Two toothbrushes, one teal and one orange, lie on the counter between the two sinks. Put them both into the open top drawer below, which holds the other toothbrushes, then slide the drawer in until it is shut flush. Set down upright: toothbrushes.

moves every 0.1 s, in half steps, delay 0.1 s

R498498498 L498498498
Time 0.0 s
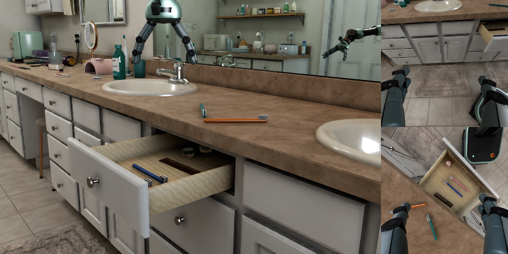C514 R487516487500600500401500512126t500425646i512574647m488574647e494430413 L292541537561563548556509418126t500575645i512426647m488426647e247483432

hold
hold
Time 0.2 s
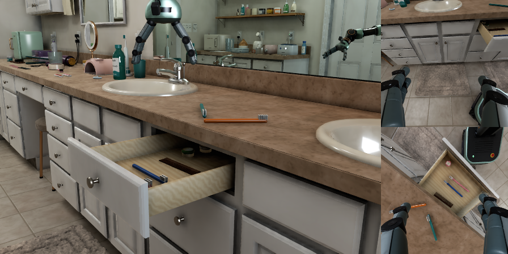C514 R487516487500600500401500513126t500425646i512574647m488574647e494431413 L292541537561563548556509418126t500575645i512426647m488426647e247483432

hold
R500498496
hold
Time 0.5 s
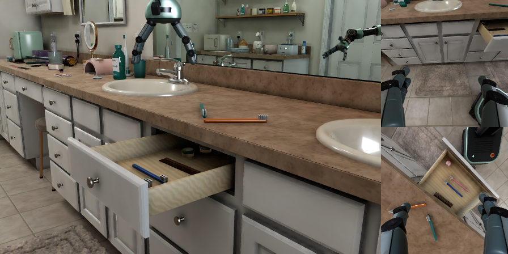C514 R487516487500600500401500512126t500425646i512574647m488574647e494432412 L292540537561563548556509418126t500575645i512426647m488426647e247483432

hold
hold
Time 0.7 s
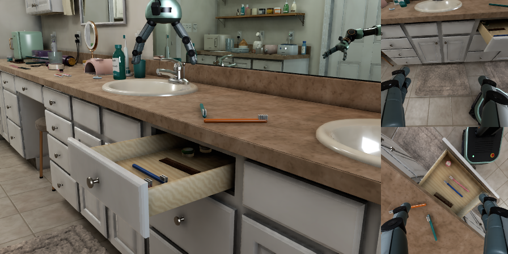C514 R487516487500600500401500512126t500425646i512574647m488574647e494431413 L292540537561563548556509418126t500575645i512426647m488426647e247483432

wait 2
R500502498e500500502 L500504498
R500514498e500512502 L500516498e502518500
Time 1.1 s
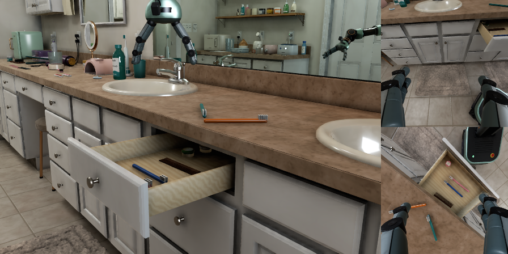C514 R487516487500600500401500512126t500425646i512574647m488574647e494431413 L292541537561563548556509418126t500575645i512426647m488426647e247483432

R498530498e500534500 L500532498e502534500
R498546498e496568492 L498546498e504546502
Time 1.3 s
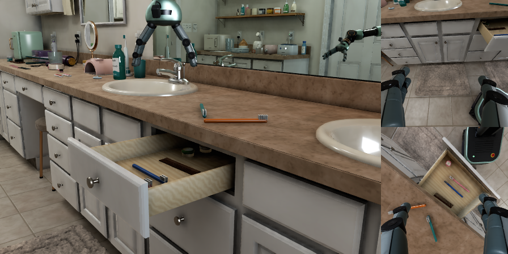C514 R487519487500600500401500512126t500425646i512574647m488574647e494431413 L292543537561563548556509418126t500575645i512426647m488426647e247485432

R498556498e490594488 L498554500e508552502
R500550498e492580492 L500550500e506548502
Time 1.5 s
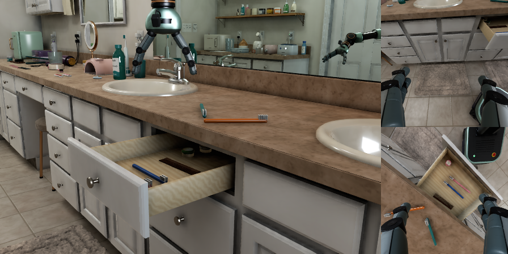C514 R487524487500600500401500512126t500425646i512574647m488574647e494438412 L292549537561563548556509418126t500575645i512426647m488426647e247490432

R500542498e498556498 L500544498e502544500
R500538498e500540500 L498540496e498542500
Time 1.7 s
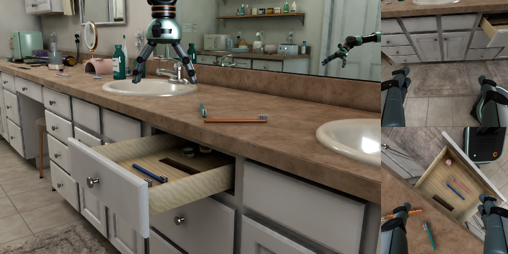C514 R487530487500600500401500512126t500425646i512574647m488574647e493447411 L293554537561563548556509418126t500575645i512426647m488426647e248495432

R498540498e500540500 L498540498e498542500
R498536498e504526504 L498536498e496542500
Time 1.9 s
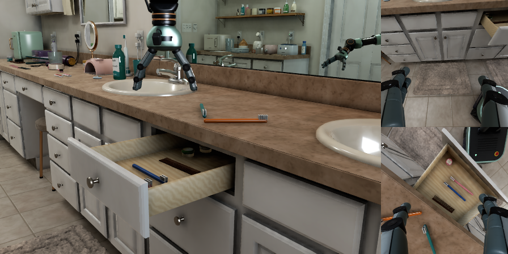C514 R487534487500600500401500512126t500425646i512574647m488574647e493451411 L292558537561563548556509418126t500575645i512426647m488426647e248499432

R498526498e508492514 L500526498e492536500
Re506482512
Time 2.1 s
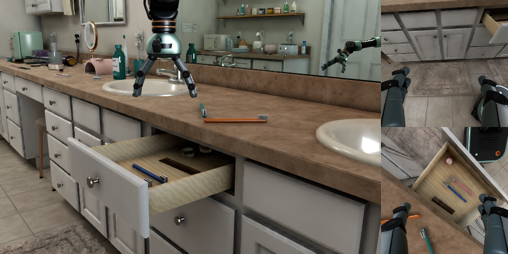C514 R487538487500600500401500512126t500425646i512574647m488574647e493455412 L292562537561563548556508418126t500575645i512426647m488426647e248504432

hold
hold
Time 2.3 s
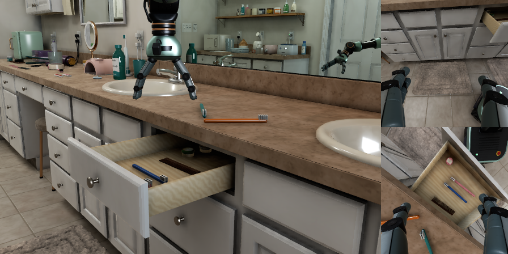C514 R487539487500600500401500512126t500425646i512574647m488574647e494452413 L292563537561563548556509418126t500575645i512426647m488426647e246506432

hold
hold
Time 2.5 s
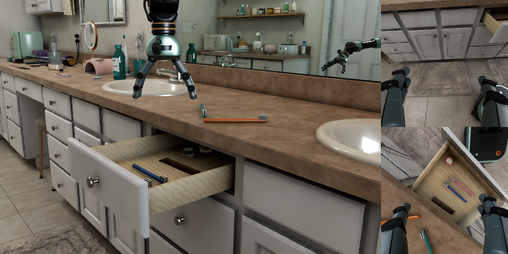C514 R487539487500600500401500512126t500425646i512574647m488574647e494452413 L292563537561563548556509418126t500575645i512426647m488426647e246506432

R506504508506514508500t500505500i500495500m500495500
R512510520512528518500t500512500i500488500m500488500
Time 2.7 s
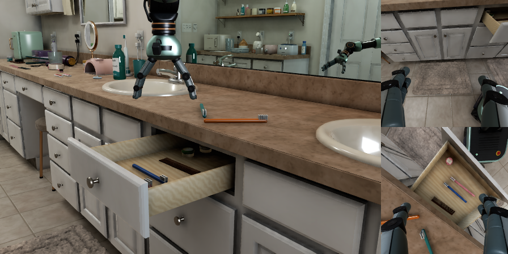C514 R487539487499600500401499513126t500425646i512574647m488574647e494452413 L292563537561563548556509418126t500575645i512426647m488426647e247506432

R518516526516538526500
R520518528520542530500t500510499i500489499m500489499
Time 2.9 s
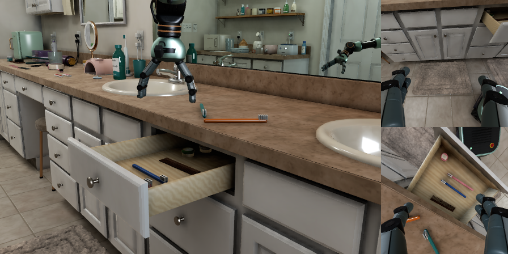C514 R488540490492600506404491525116t500433646i512566647m488566647e494452413 L292563537561563548556509418126t500575645i512426647m488426647e247506432

R520518528523546532500t500507500i500489500m500489500
R520516530523546532500t500506500i500489500m500489500
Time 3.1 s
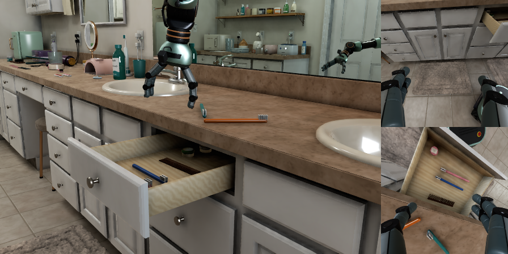C514 R490542493483597515410478538104t500438646i512559647m488559647e494451413 L293563537561563548556509418126t500575645i512426647m488426647e247506432

R518516530524546530500t500505500i500488500m500488500
R516514528526546528500t500506500i500489499m500489499
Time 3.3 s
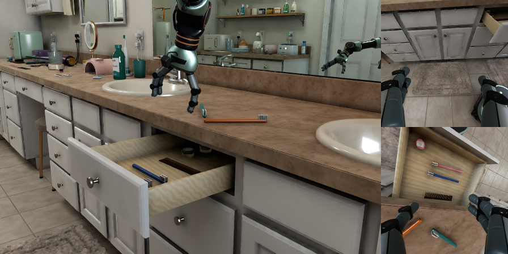C514 R492544497475593526421465550094t500442646i512553647m488553647e494453412 L292563537561563548556509418126t500575645i512426647m488426647e247506432

R514514526526546524500t500507500i500489494m500489494
R510514524526546524500t500508500i500488489m500488489 L498500500
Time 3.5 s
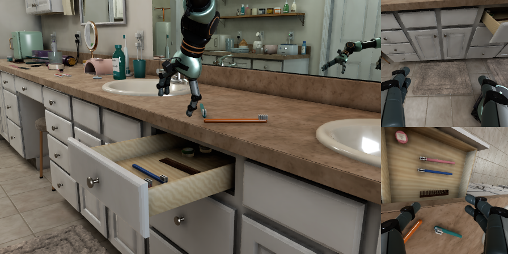C514 R494546500472588539435453559084t500445646i512546646m488546646e494453412 L293563537561563548556509418126t500575645i512426647m488426647e247506432

R508512522526548522500t500509499i500487485m500487485
R510510520526552520500t500509496i500489489m500489489
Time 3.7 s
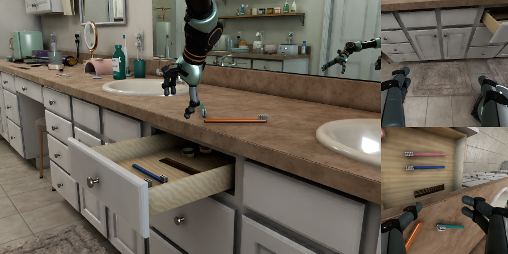C514 R495547503472581552449442564070t500450646i512537639m488537639e493454410 L292563537561563548556509418126t500575645i512426647m488426647e247506432

R510506518524552518500t500509492i500491494m500491494
R510500516522552518500t500509489i500497498m500497498
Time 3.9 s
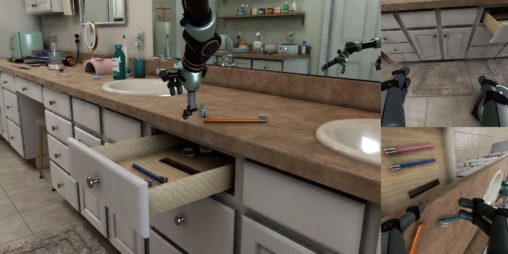C514 R497548506478574564466433566057t500456644i512530632m488530632e493455409 L292563537561563548556509418126t500575645i512426647m488426647e247506432

R512494518520552518500t500512487i500497499m500497499
R512492518518552518500t500511491
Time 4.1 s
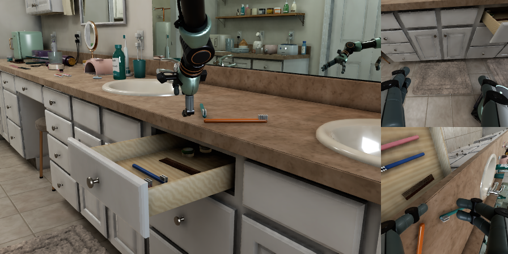C514 R498548508486568572483427566048t500462637i512528631m488528631e493455408 L292563537561563548556509418126t500575645i512426647m488426647e247506432

R512490518514548518500t500508496i500499500m500499500
R510490518510544516500t500500504i500495499m500495499
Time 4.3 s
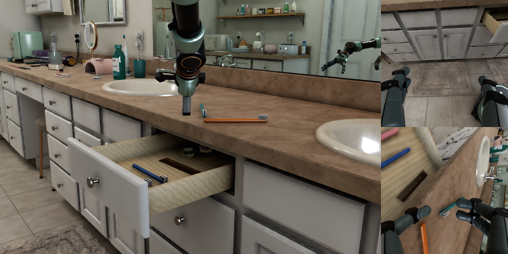C514 R500547510496563578500422563040t500470630i512527630m488527630e492459405 L292563537561563548556509418126t500575645i512426647m488426647e247506432

R508490520508540516500t500496502i500499500m500499500e488536486
R506492522504534516500t500502498
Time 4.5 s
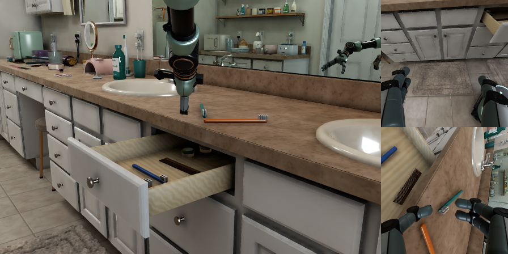C514 R502546512505560580514421559038t500470632i512525630m488525630e491461404 L292563537561563548556509418126t500575645i512426647m488426647e247506432

R502494522502534520500t500508494i500501499m500501499
R502496524500538524500t500500497i500501500m500501500
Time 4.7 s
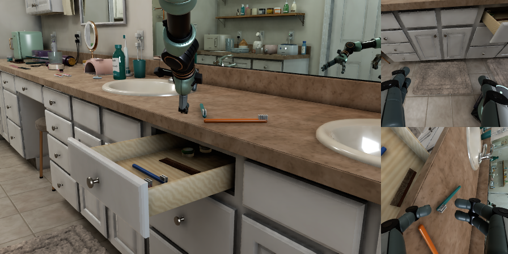C514 R503546514510559580523421556038t500470631i512525630m488525630e490464403 L292563537561563548556509418126t500575645i512426647m488426647e247506432

R509498534498540526500t500501500
R515498548494544528500t500499501m500501501
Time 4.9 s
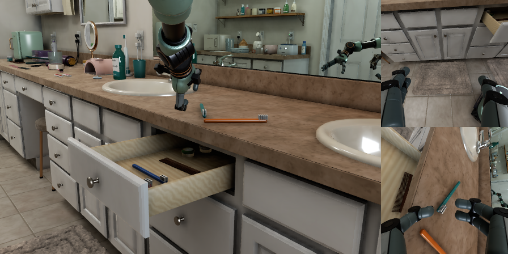C514 R503546517515561578538423552036t500473629i512525630m488525630e488471402 L292563537561563548556509418126t500575645i512426647m488426647e247506432

R519504564491546534500
R523506572489546536500
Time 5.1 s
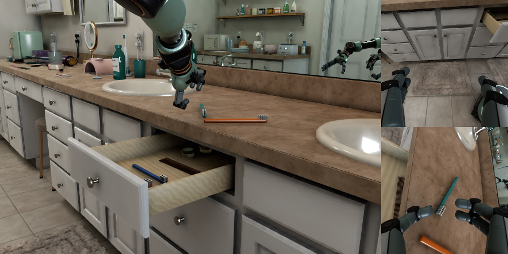C514 R505546523521565573554430546037t500472630i512526630m488526630e484480404 L292563537561563548556509418126t500575645i512426647m488426647e247506432

R523510576489544536500
R523508578491546536500
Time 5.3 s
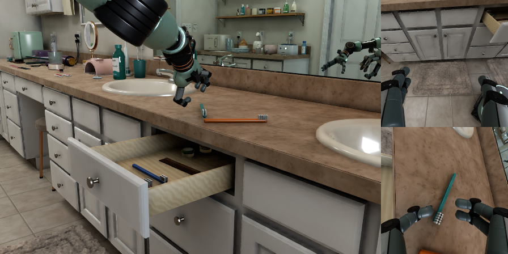C514 R508547531523571567570441539036t500473629i512526630m488526631e478491412 L292563537561563548556509418126t500575645i512426647m488426647e247506432

R521506578495546536500
R521502580499548536500
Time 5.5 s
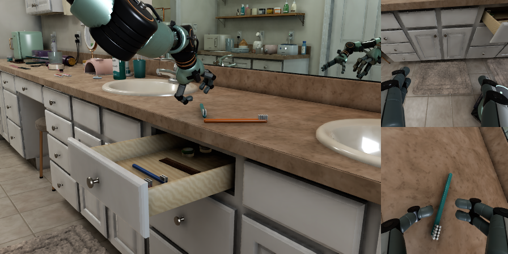C514 R510549539523576561583452528036t500473629i512526630m488526631e473498424 L292563537561563548557509418126t500575645i512426647m488426647e247506432

R521504576501546534500
R519506570503546532500
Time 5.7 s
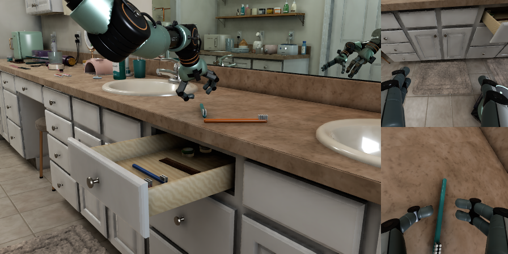C514 R512549547522579557592464514036t500473629i512526630m488526631e468500438 L292563537561563548557509418126t500575645i512426647m488426647e247506432

R515514556504538524500
R511520536504528516500
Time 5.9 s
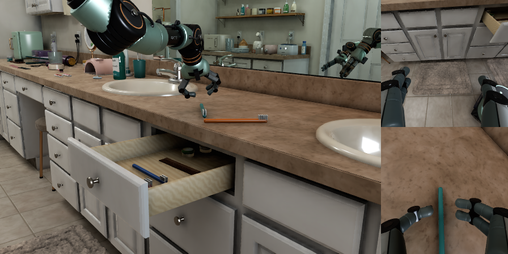C514 R514551555521581554597475499036t500473629i512526630m488526631e464497451 L292563537561563548557509418126t500575645i512426647m488426647e247506432

R506514516502516508500
hold
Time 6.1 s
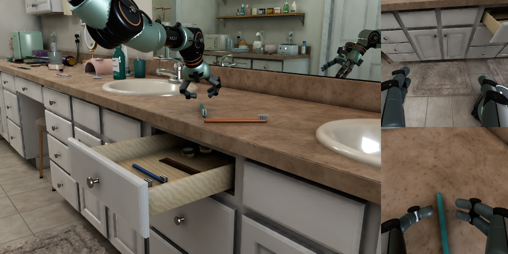C514 R515553558521582553598481490036t500473629i512526630m488526631e462494458 L292563537561563548556508418126t500575645i512426647m488426647e247506432

hold
R502498496
